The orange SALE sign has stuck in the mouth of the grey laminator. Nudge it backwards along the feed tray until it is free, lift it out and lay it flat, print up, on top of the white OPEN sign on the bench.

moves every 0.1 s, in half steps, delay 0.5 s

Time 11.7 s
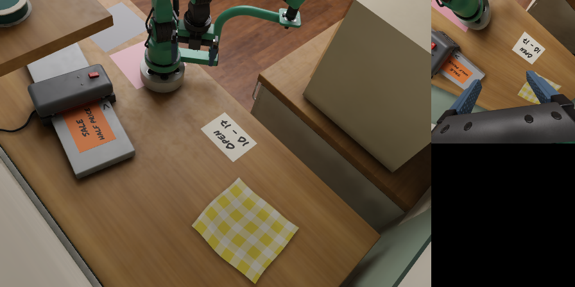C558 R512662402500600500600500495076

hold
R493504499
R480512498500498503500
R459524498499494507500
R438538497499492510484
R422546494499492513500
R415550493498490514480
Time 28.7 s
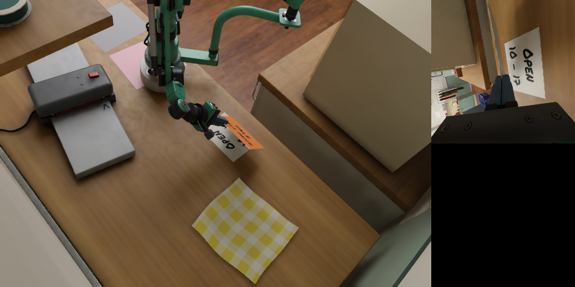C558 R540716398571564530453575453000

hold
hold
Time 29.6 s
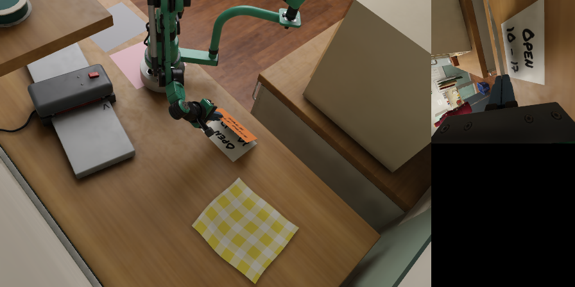C558 R537718403564565540453575453000

hold
hold
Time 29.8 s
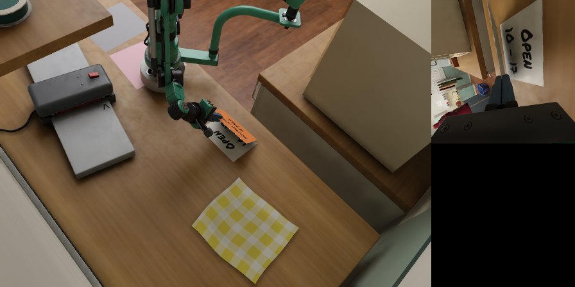C558 R537720402566565538453575453000

hold
hold
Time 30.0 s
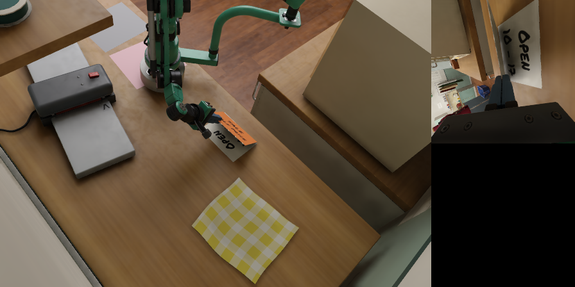C558 R537721402567564537453575454000

hold
R499504499500498500500
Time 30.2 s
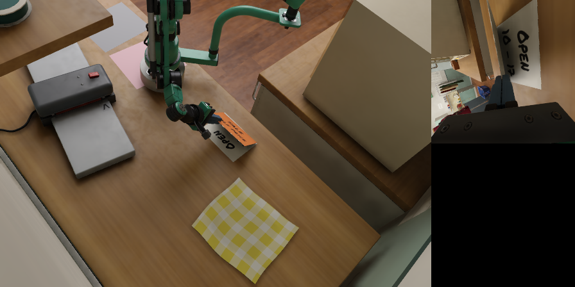C558 R537722402567564536453575454000

R496510496
R493518493500496503500
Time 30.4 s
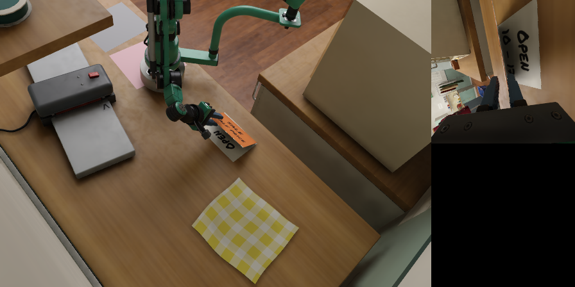C558 R537722402567564537453575454018

R490524491502496504500
R490528491503496503500
R491530492503496503500
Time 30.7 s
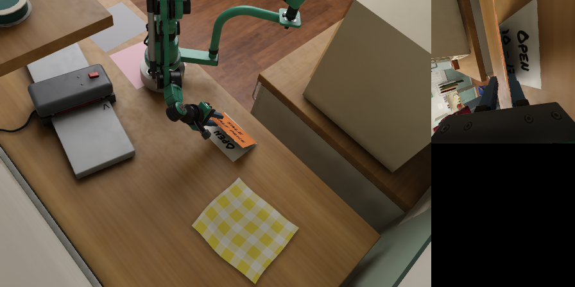C558 R537722402567564537453575454018

R493528493503496503500
R493522493
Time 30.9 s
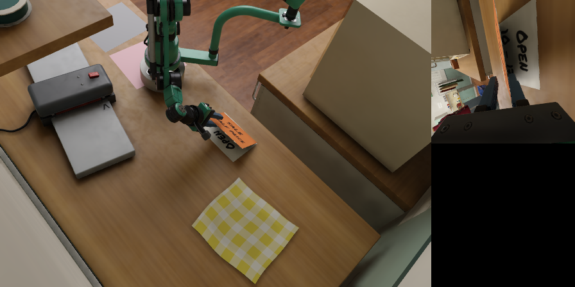C558 R536723402567564537454575454018

R491516492501498501500
R488510489
